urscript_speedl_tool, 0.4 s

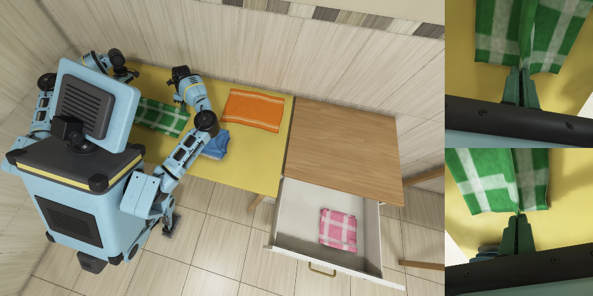R -216 889 655, -9 95 -30, 33 31 89, 2. L -551 894 769, -9 95 -31, -32 -32 -89, 3. Base. Camera 1787, 0 90 43, 100 1 0

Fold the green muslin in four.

speedl(in_tool([0.001, 0.031, 0.032, 0.05, 0.00, 0.00]), a=5) # right
rq_move(255) # right
speedl(in_tool([0.001, -0.027, 0.028, -0.05, 0.00, 0.00]), a=5) # left
rq_move(255) # left
set_base([0.000, 0.000, 0.000])
